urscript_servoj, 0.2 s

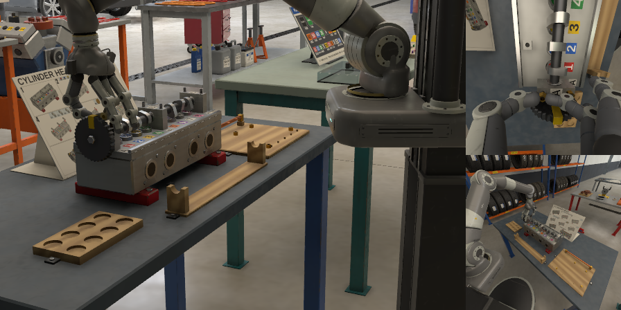R joints -17 49 -34 72 4 82 165, 715 -23 200, -5 2 -100, -89 45 5, 8, tips 0 -18 157, 30 95 176, 0 13 160, -30 95 176. Torso joints 807. Base. Camera 327 1646 614, 3 -96 -29, -100 -3 -1
servoj([-0.2968, 0.8549, -0.5888, 1.2638, 0.0710, 1.4332, 2.8791])
rq_move(242)
set_thumb([0.000, -0.018, 0.157])
set_index([0.030, 0.095, 0.176])
set_middle([0.000, 0.013, 0.160])
set_ring([-0.030, 0.095, 0.176])
set_torso([0.807])
set_base([0.000, 0.000, 0.0000])

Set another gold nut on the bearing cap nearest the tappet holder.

servoj([-0.3404, 0.8827, -0.6732, 1.2670, 0.1423, 1.4511, 2.9518])
rq_move(255)
set_thumb([0.000, -0.014, 0.155])
set_middle([0.000, 0.006, 0.156])
set_torso([0.805])
set_base([0.000, 0.000, -0.0002])
